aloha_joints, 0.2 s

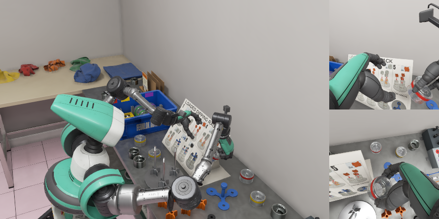R joints 120 38 -76 75 93 -100 85, 608 -147 231, -22 54 -81, 69 -50 -52, 60, tips 14 11 125, 24 85 125, 6 87 125, -10 42 56, -22 41 51. L joints 149 14 -98 101 69 -92 128, 551 -51 307, 54 -22 -81, -73 -60 -32, 74, tips 15 -2 125, 23 -91 125, 6 -91 125, -10 -40 66, -21 -39 59. Torso joints 143. Base. Camera -87 -1046 1059, 38 79 -49, 90 -43 1
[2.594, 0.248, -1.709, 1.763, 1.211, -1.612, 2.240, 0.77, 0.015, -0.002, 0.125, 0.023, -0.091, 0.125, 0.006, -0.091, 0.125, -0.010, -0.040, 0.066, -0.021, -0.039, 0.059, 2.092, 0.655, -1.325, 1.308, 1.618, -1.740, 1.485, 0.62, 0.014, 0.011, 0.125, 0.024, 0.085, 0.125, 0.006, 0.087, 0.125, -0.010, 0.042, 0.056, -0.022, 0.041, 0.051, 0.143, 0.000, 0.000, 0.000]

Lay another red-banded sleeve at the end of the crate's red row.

[2.593, 0.221, -1.711, 1.742, 1.203, -1.619, 2.262, 0.77, 0.015, -0.002, 0.125, 0.023, -0.092, 0.125, 0.006, -0.091, 0.125, -0.010, -0.040, 0.066, -0.022, -0.040, 0.059, 2.114, 0.566, -1.275, 1.257, 1.701, -1.758, 1.577, 0.47, 0.015, 0.031, 0.123, 0.023, 0.076, 0.125, 0.006, 0.076, 0.123, -0.010, 0.042, 0.057, -0.021, 0.041, 0.051, 0.143, 0.000, 0.000, 0.000]
